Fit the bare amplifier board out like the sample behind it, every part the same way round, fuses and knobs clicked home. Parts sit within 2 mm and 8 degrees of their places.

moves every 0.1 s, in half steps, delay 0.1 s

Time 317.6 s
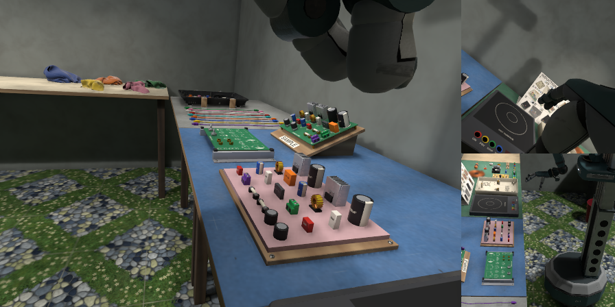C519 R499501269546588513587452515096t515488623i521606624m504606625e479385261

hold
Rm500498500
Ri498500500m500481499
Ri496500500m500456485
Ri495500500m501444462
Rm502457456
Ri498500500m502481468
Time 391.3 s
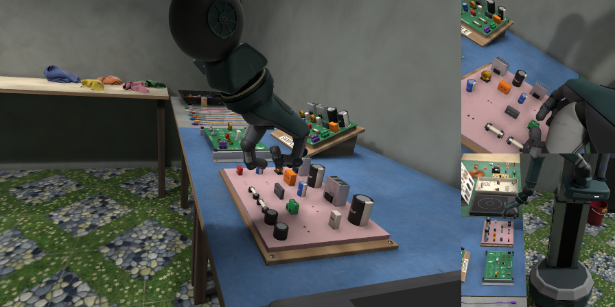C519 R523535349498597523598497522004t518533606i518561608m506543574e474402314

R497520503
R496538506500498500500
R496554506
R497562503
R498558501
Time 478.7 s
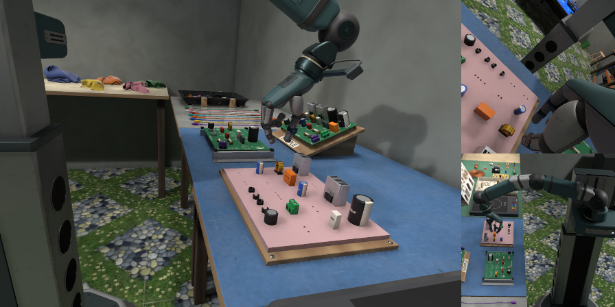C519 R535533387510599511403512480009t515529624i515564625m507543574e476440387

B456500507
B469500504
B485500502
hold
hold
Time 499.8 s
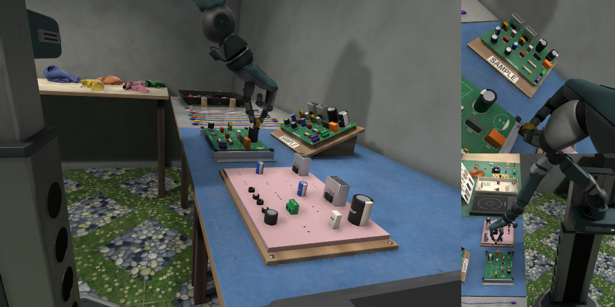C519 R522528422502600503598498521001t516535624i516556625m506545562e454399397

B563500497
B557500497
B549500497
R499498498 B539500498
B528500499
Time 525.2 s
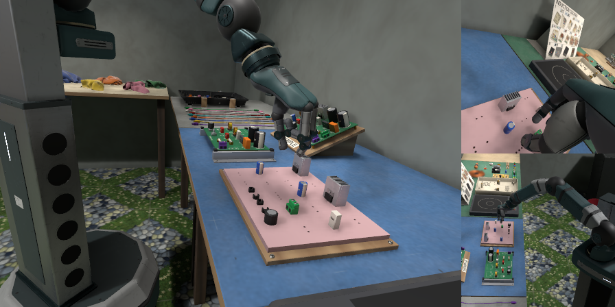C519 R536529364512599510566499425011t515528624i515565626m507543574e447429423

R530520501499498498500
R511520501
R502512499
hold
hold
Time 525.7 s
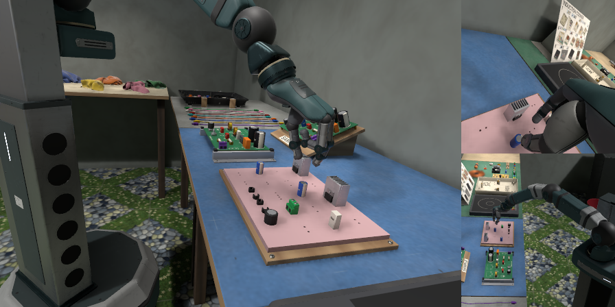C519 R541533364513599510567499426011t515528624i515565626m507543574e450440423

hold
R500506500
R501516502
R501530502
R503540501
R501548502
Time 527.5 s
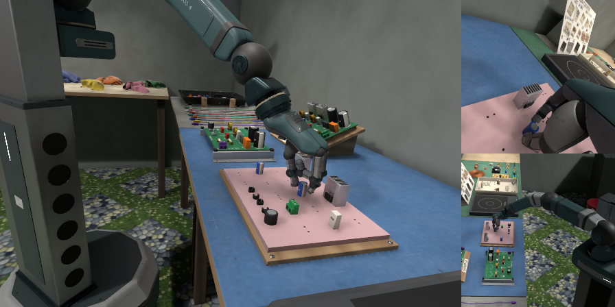C519 R541547364513599510567499426006t515531624i516561626m507543574e451451422

Rt500503499i500496499
Rt500505498i500494497m500500497
hold
Rt501509498i501492498m500500497
R500498500i501493499m500500497
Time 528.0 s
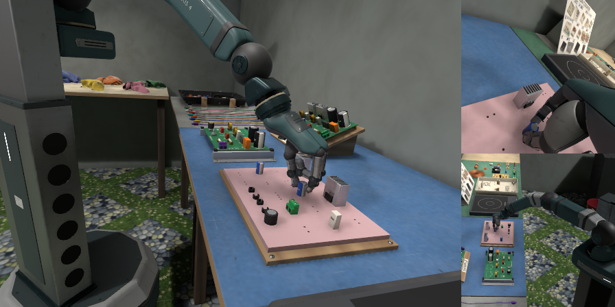C519 R541547364513599510567499426004t515532624i516559625m507543572e451451422

R500492500
R500484500t501507498i501492498m500500497
R500470500
R498458501
R498442501m500501498
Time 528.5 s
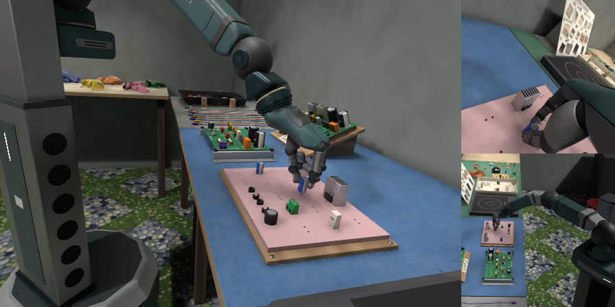C519 R541542364513599510567499426003t515533624i516559626m507543568e451446423

R493434504
R476444518
R460464532
R455482536
R461494529
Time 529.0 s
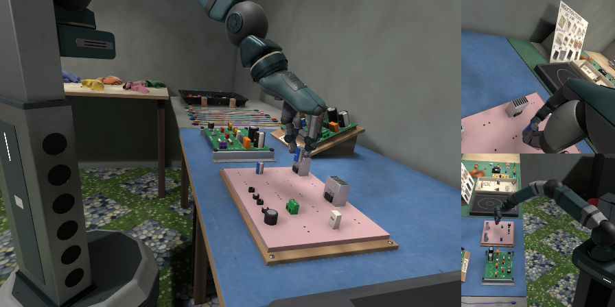C519 R536529368514599510567498426004t515533624i516559626m507544566e447427425

R473500521
R483500514
R492500507
hold
hold
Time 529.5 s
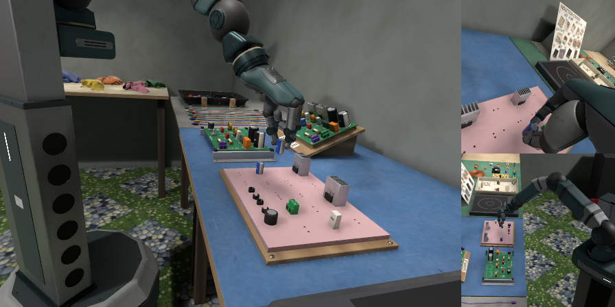C519 R530529372513599510567498426004t515533624i516559626m507544566e446422426

hold
R501500502 B499500501
B496500505
B491500512
B485500521
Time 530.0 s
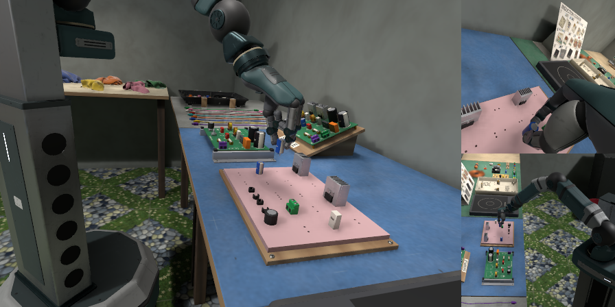C519 R531529373513599510568499427004t515533624i516559626m507544566e446422426

R500500500500498500500 B480499528
B475499534
R501500502 B471499539
B467499545
B462498552
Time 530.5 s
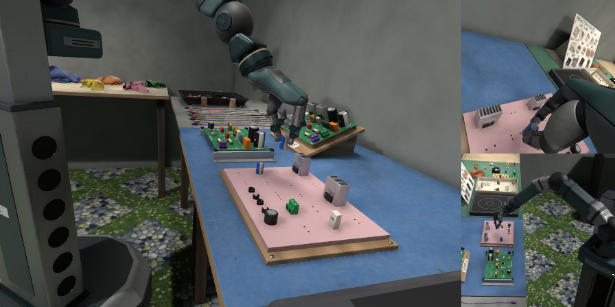C519 R534529382511599512577499437004t515533624i516559626m507544566e443423423

B458498557
R500500500 B454497562
R500500500 B451497566
B448497571
R500500500 B445496574
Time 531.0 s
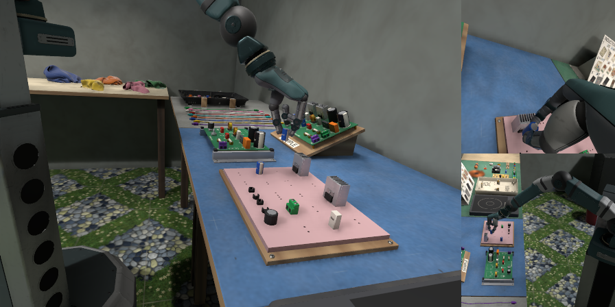C519 R538529398509599514589499454004t515533624i516559626m507544566e440422420

B443496578
B440495580
B439495582
B438495584
B437495585
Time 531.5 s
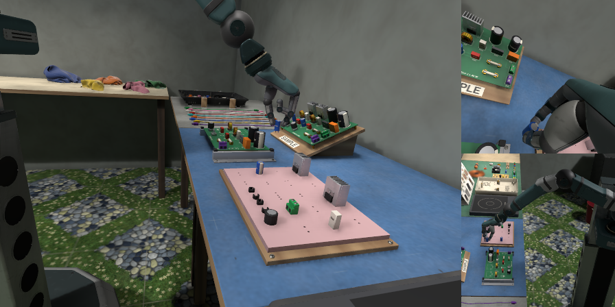C519 R536529420504599516598499482004t515533624i516559626m507544566e437422412

B437494586
R501500502 B436494586
B436494585
B437495583
B438495582
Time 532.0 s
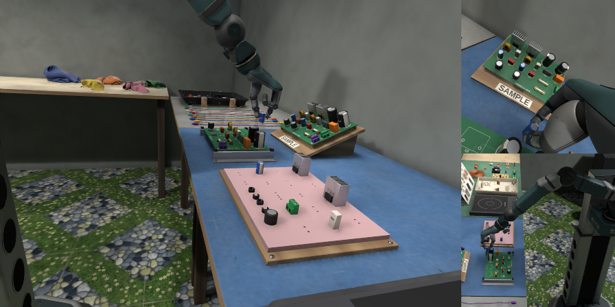C519 R527529444499599516598499517004t515533624i516559626m507544566e436422401

B440495580
B442495579
B444495575
B447495571
B450496566
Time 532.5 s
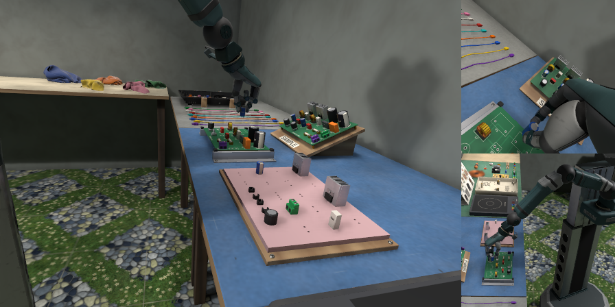C519 R513529460494599515589499545004t515533624i516559626m507544566e439422394

R500500500 B453496561
B457497556
B462497549
B465498543
B470498537
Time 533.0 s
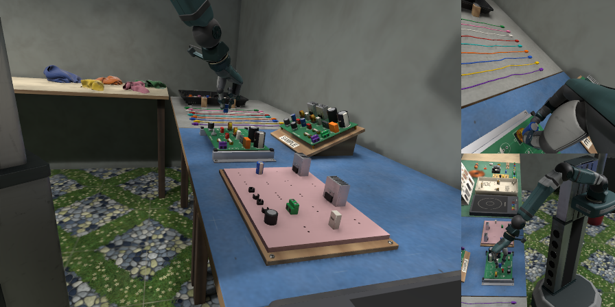C519 R500529470491599513578499563004t515533624i516559626m507544566e442422388

R502500499 B474498531
B479499524
B484499517
R502500499 B490499511
R500500500500500500500 B494499508
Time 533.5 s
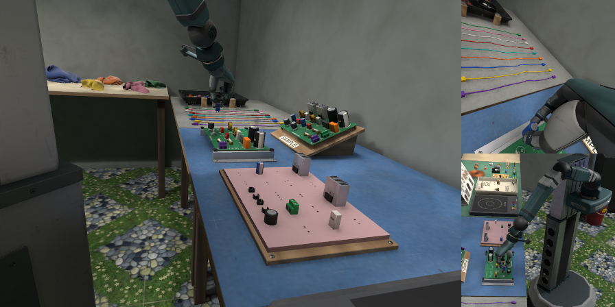C519 R495529472490599513572499570004t515533624i516559626m507544566e444423386

hold
hold
hold
hold
R502500493 B500500500
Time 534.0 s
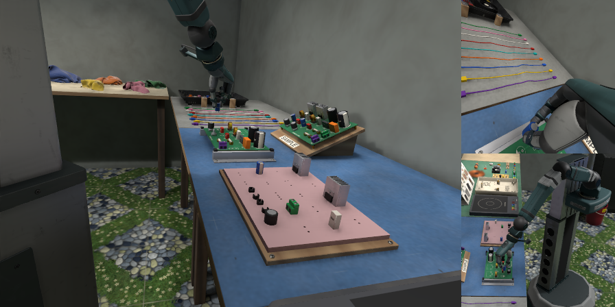C519 R495529472490599512572499570004t515533624i516559626m507544566e444423386

R505500484500502500500
R511498469502504499500
R515498455502506499500
R521500441502508499500
R526504431501510497500
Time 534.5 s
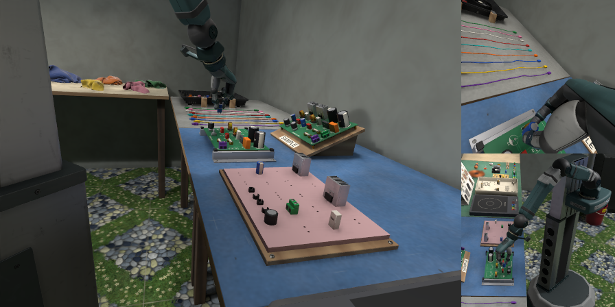C519 R498529465491599514574497567004t515533624i516559626m507544566e446419383

R523520434501510497500
R520536445502508499500
R511548469500504500500
R505548488
R501538497
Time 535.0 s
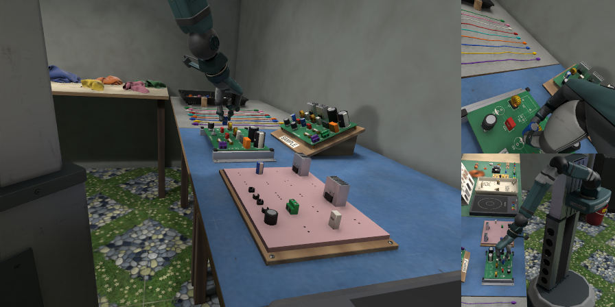C519 R503538452493599515578496562004t515533624i516559626m507544566e450420380

R502524499500500500500
R502512499
R500506500
hold
hold
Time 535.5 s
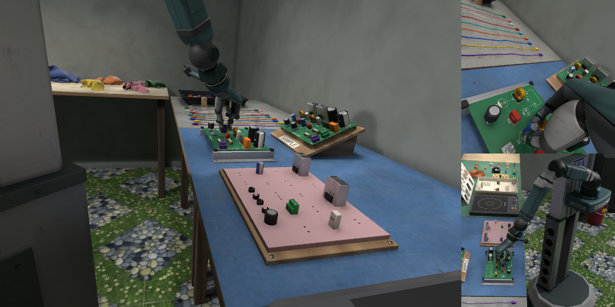C519 R503542452493599515578496562004t515533624i516559626m507544566e451423381

R500500500
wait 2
R499502498
R499504496
hold
R499502498
R500504500
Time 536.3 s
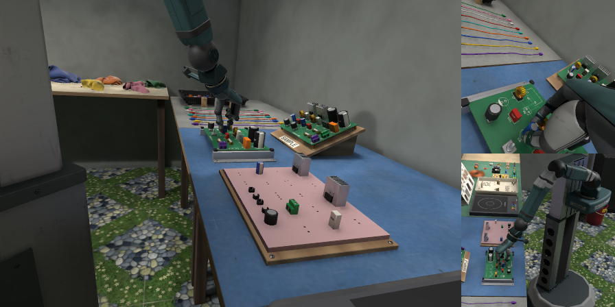C519 R503542451493599515578496562004t515533624i516559626m507544566e451423381

R500504500
hold
hold
R500502500
R500504500
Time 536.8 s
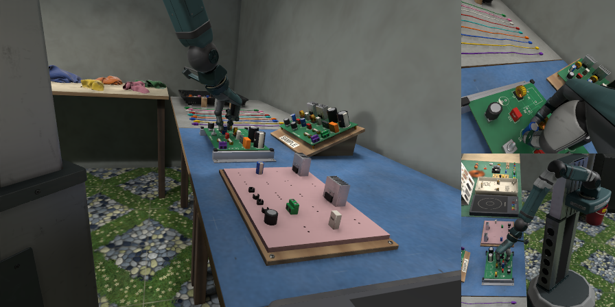C519 R503543451493599515578496562004t515533624i516559626m507544566e451423381

R500506500
Rt501505499i501494498
R499502498t500502500i500498500
Rt500499500i500501500
R500500500t500497500i500503500
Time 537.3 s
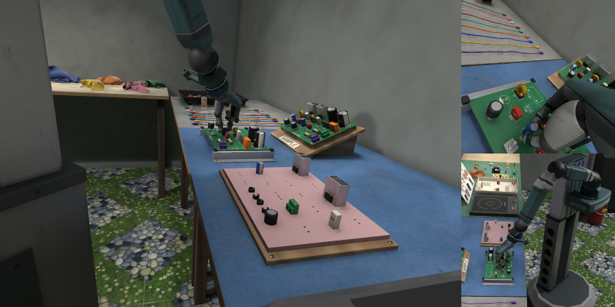C519 R503544451493599515578496562005t515532625i515560626m507544566e452424381

Rt500495499i499505499
Rt500494499i499507499m500500502
Rt500498500i499505500m500501503
Ri500502500m499501504
R500498500m499500502
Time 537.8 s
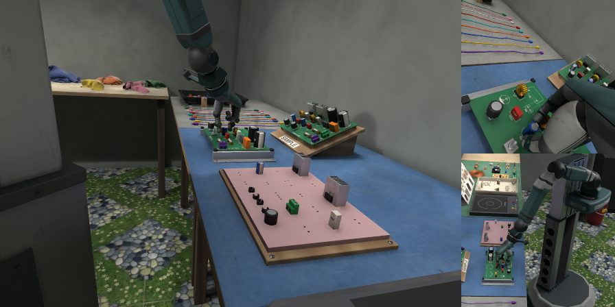C519 R503544451493599515578496562014t515527624i515567626m507545569e452424381

R500492500t500501500m500500502
R500482500t500498500i500501500m500500502
R499468498t500498500m500500502
R494456496m500500502
R474454485497496499500
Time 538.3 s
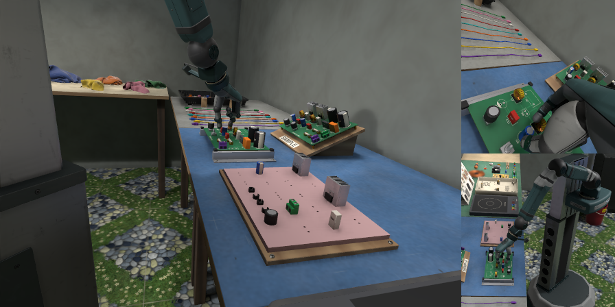C519 R503539451493599515578496562015t515526625i515567626m506545572e451421380

R447462473495490497500m500500501
R426476461494486496500m500499501
R416492456494484496500
R409500454494484496500m500499501
R407500453493482498500m500500501
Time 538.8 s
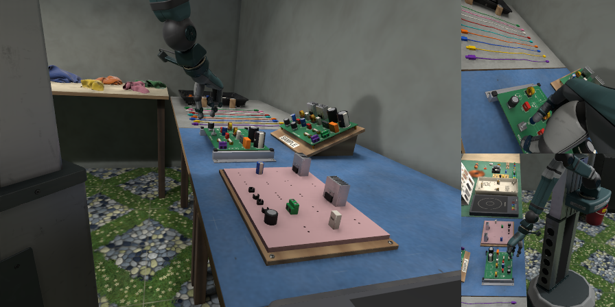C519 R484533441495599511570496571015t515526624i515568626m506544573e442406376

R409500452492482496500
R409500454494482496500
R414502456495482497500
R420500461495482497500
R433500469495484497500
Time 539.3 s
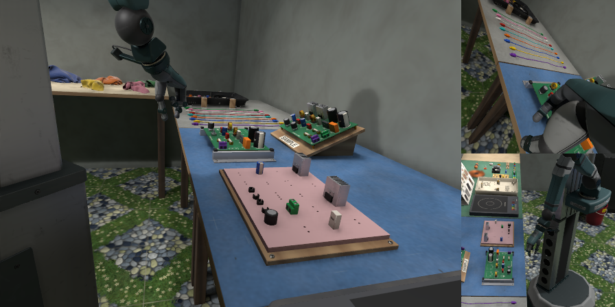C519 R464533429498600506559497581015t515526624i515568626m506544574e435399375

R448500475496488499500
R463500483497492499500
R475502489
R488500495498498501500
R496500499
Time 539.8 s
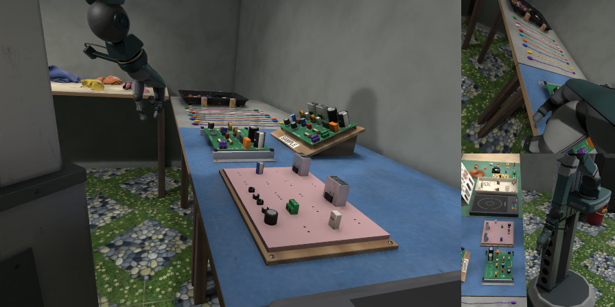C519 R453533423499600503552498586015t515526624i515568626m506544574e431396374

hold
hold
B500500498
B500500492
B500500482
B500500472
